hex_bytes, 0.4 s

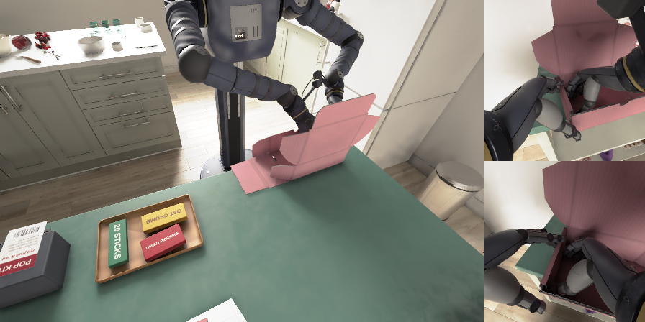R 296 527 640, 51 84 19, 36 -1 -93, 71, tips 16 3 124, 21 88 125, 4 89 125, -12 90 121, -28 92 108. L 308 504 669, -41 78 -47, -43 29 85, 96, tips 15 12 123, 26 -115 120, 3 -103 126, -12 -107 122, -28 -104 102. Base. Camera 1419, 0 70 72, 100 0 0

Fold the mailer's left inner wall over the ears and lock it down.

76E7F885080080080044E7F38168008008008008008008008008008008008008008617916918008008000D28008008007E380480280A7DD7F18008008008008008008018007FC
